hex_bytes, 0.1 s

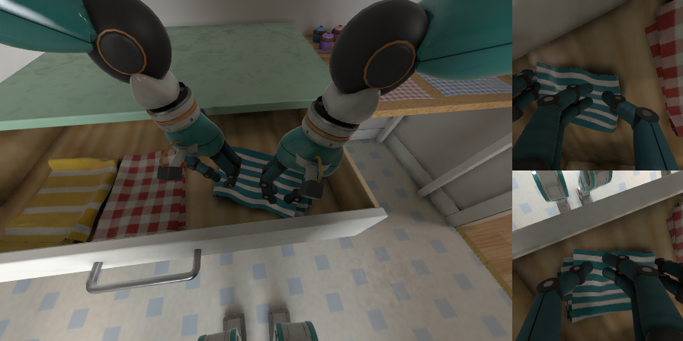R 49 291 150, -24 97 -10, -96 -22 19, 12, tips 0 -15 146, 12 15 146, -12 14 147. L -70 291 192, 22 98 -1, -94 21 26, 12, tips 0 15 145, 12 -14 146, -12 -14 146. Base. Head -6 54. Camera 1034, 0 81 58, 100 0 0

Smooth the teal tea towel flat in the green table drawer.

7F77FC81B800800800E71800800800800800800800800800802804814800800800E77800800800800800800800800800800800800800800
